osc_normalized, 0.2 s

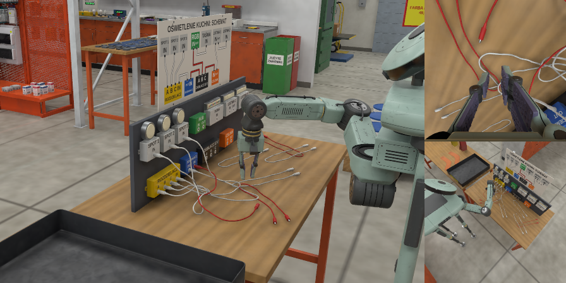R 646 -129 105, 8 -12 -99, 87 49 1, 22. Base. Camera 118 1287 729, 40 -86 -32, -90 -44 3

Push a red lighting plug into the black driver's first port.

[-0.201, 0.205, -0.122, 0.013, 0.005, -0.326, 0.64, 0.000, 0.000, 0.000]
